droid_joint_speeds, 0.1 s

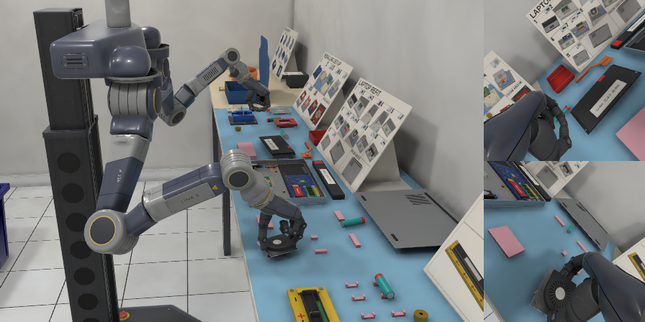R joints 101 34 -81 113 52 -79 -22, 404 -324 32, 2 1 -100, 94 34 2, 60, tips 15 4 125, 23 79 126, 6 79 125, -9 40 59, -21 40 53. L joints 76 52 -40 83 58 -90 -31, 460 502 113, 0 0 -100, -99 17 0, 0, tips 17 -41 106, 20 -50 107, 7 -45 63, -10 -43 56, -22 -42 51. Torso joints 529. Base. Camera 219 -1321 620, 9 93 -36, 100 -10 0

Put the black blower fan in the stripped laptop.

[-0.45, 0.25, 0.35, 0.24, 0.01, -0.25, 0.59, 0.53, 0.000, 0.000, 0.000, 0.000, 0.000, 0.000, 0.000, 0.000, 0.000, 0.000, 0.000, 0.000, 0.000, 0.000, 0.000, 0.00, 0.00, 0.00, 0.00, 0.00, 0.00, 0.00, 1.00, 0.000, 0.000, 0.000, 0.000, 0.000, 0.000, 0.000, 0.000, 0.000, 0.000, 0.000, 0.000, 0.000, 0.000, 0.000, 0.000, 0.000, 0.000, 0.00]
